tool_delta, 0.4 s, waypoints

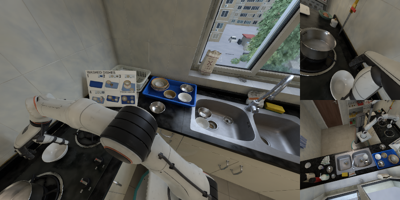R -530 553 192, 0 100 0, -93 0 -37, 133, tips 21 -11 176, 34 144 178, 9 144 178, -14 57 94, -30 55 85. Base. Camera 1480, 0 71 71, 100 0 0

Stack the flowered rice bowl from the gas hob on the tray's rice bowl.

R496497539499500504501t500500500m500500500r500500499l500501499 B500500500
